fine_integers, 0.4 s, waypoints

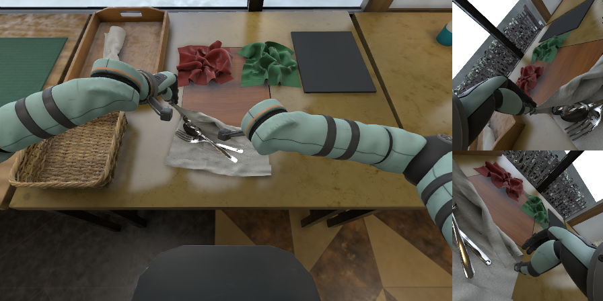R 458 -81 64, -1 0 -100, 97 -24 -1, 28, tips 12 19 105, 19 60 106, 4 59 106. L 535 132 104, 12 -4 -99, -94 32 -13, 0, tips 9 -35 105, 16 -38 104, 2 -40 106. Base. Head 0 52. Camera 163 1 542, 46 0 -89, 0 -100 0
45847,-8085,6423,-24749,-19287,56,2841,1166,1851,10487,1874,5974,10644,362,5930,10572,53456,13169,10397,-17762,24940,-1652,0,864,-3549,10483,1617,-3843,10413,206,-4031,10625,0,0,0,5,8990

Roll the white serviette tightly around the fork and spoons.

43795,-8443,6506,-23857,-20388,65,3107,1174,1711,10480,1732,6022,10544,365,6004,10554,50927,13848,8752,-18004,23996,-2596,0,1437,-5151,9893,1671,-2985,10046,418,-3332,10300,-51,-68,-7,5,8986
